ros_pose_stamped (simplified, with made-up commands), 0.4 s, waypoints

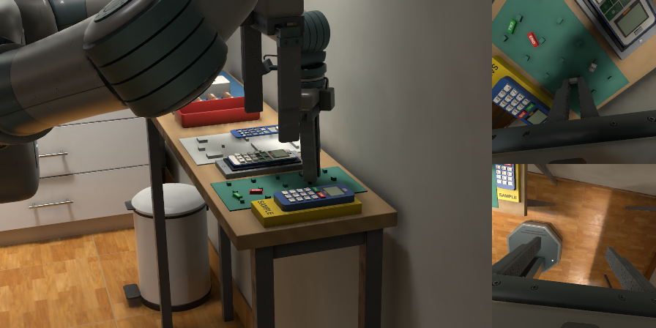R 417 -363 254, 0 0 -100, 0 -100 0, 128. L 615 -6 27, 4 -2 -100, 59 81 0, 15. Camera 92 -1325 555, 27 90 -34, 95 -30 -3
right_pose: {position: {x: 0.4165, y: -0.3631, z: 0.2544}, orientation: {x: -1.000, y: 0.000, z: 0.001, w: 0.001}}
right_gripper: {position: 0.1280}
left_pose: {position: {x: 0.6150, y: -0.0064, z: 0.0269}, orientation: {x: 0.311, y: 0.950, z: -0.004, w: 0.020}}
left_gripper: {position: 0.0153}

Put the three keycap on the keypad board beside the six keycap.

right_pose: {position: {x: 0.4166, y: -0.3626, z: 0.2546}, orientation: {x: -1.000, y: 0.002, z: 0.001, w: 0.001}}
left_pose: {position: {x: 0.6297, y: -0.0090, z: 0.0316}, orientation: {x: 0.356, y: 0.916, z: -0.070, w: 0.169}}
left_gripper: {position: 0.0126}
